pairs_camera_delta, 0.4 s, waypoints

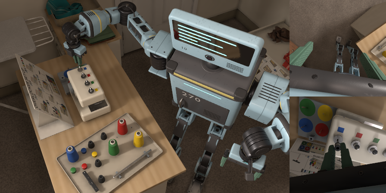R -356 -188 1611, -1 61 79, 84 44 -33, 14. L 342 267 1093, -2 61 79, -90 -36 25, 110. Base. Camera 1430, 1 -61 -79

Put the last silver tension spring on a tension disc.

R: position x=-1 y=+8 z=+7 grip=-5 | L: position x=+0 y=+0 z=+0 | base forward=+0 left=+0 turn_left=+0.0
